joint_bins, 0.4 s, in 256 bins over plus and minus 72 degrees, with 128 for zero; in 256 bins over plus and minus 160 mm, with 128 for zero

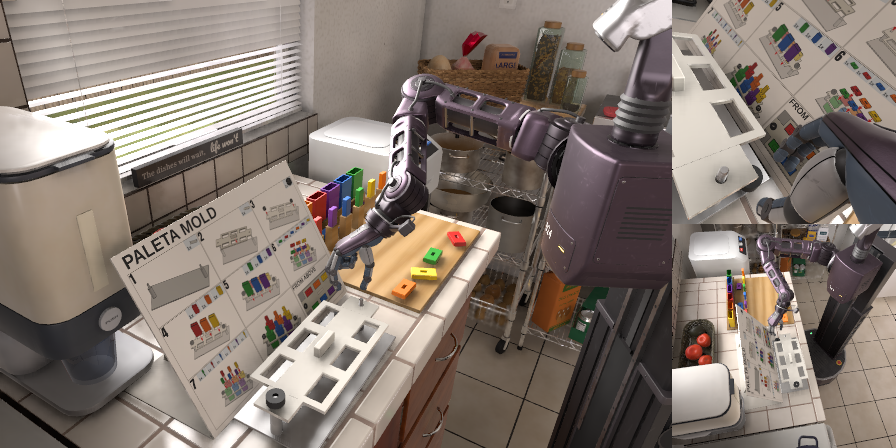R joints 100 42 -122 128 36 -56 110, 454 -60 76, -1 24 -97, 100 4 0, 35, tips 13 16 104, 20 63 105, 5 63 106, -8 34 56, -18 33 50. Torso joints 729. Base. Camera 473 739 643, 2 -88 -48, -100 -4 3

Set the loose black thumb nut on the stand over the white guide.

120 122 127 119 121 130 132 110 128 128 128 128 128 128 128 128 128 128 128 128 128 128 128 127 128 128 128
